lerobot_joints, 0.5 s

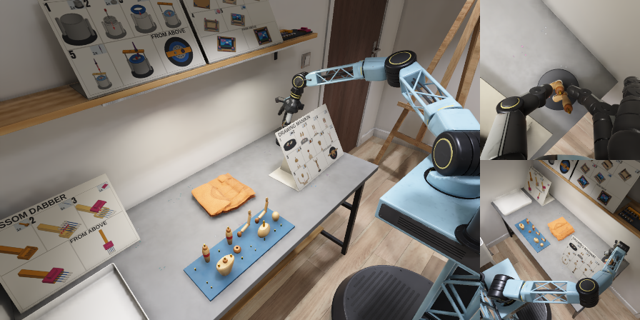R joints 45 76 66 71 119 -57 -119, 929 -158 118, 23 19 -95, 70 -71 2, 26, tips 0 -26 176, 30 117 163, 0 24 178, -30 114 166. Torso joints 519. Base. Camera -63 919 880, 66 -49 -57, -63 -78 -6
{"j1.pos": 45.4, "j2.pos": 76.3, "j3.pos": 66.4, "j4.pos": 70.6, "j5.pos": 119.1, "j6.pos": -57.2, "j7.pos": -119.0, "grip.pos": 17, "thumb_x.pos": 0.0, "thumb_y.pos": -25.7, "thumb_z.pos": 175.5, "index_x.pos": 30.3, "index_y.pos": 117.4, "index_z.pos": 163.2, "middle_x.pos": 0.0, "middle_y.pos": 23.5, "middle_z.pos": 177.7, "ring_x.pos": -30.3, "ring_y.pos": 114.0, "ring_z.pos": 165.5, "t1.pos": 518.8, "forward.pos": 0.0, "left.pos": 0.0, "turn_left.pos": 0.0}

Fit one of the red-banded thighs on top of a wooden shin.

{"j1.pos": 44.8, "j2.pos": 70.5, "j3.pos": 69.0, "j4.pos": 78.8, "j5.pos": 119.5, "j6.pos": -57.0, "j7.pos": -111.6, "grip.pos": 24, "thumb_x.pos": 0.0, "thumb_y.pos": -31.7, "thumb_z.pos": 175.5, "index_x.pos": 30.3, "index_y.pos": 122.8, "index_z.pos": 158.3, "middle_x.pos": 0.0, "middle_y.pos": 29.4, "middle_z.pos": 177.7, "ring_x.pos": -30.3, "ring_y.pos": 123.6, "ring_z.pos": 157.4, "t1.pos": 518.7, "forward.pos": -0.2, "left.pos": 0.0, "turn_left.pos": 0.0}
